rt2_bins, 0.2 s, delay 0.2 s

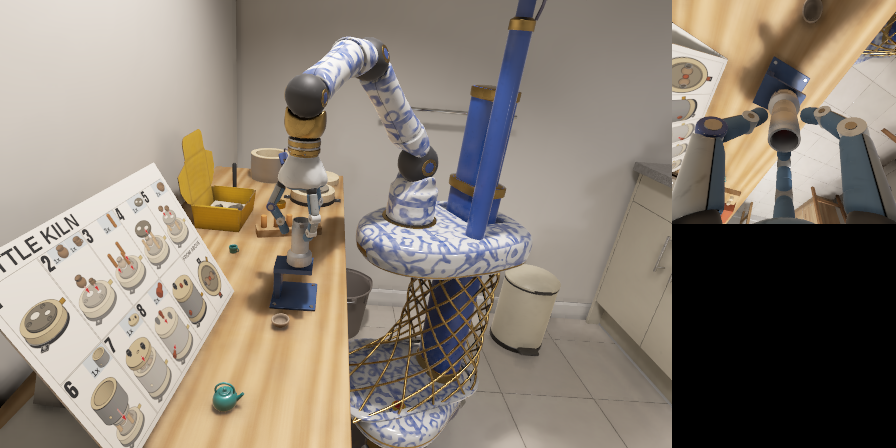R 493 272 1008, 0 1 -100, -92 40 1, 43, tips 0 -30 146, 26 15 147, -26 15 146. Base. Camera 759 1017 1368, -38 -83 -40, -92 38 8

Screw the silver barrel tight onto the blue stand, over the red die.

0 128 128 128 129 126 209 194 128 132 128 125 126 128 131 127 128 128 128 128
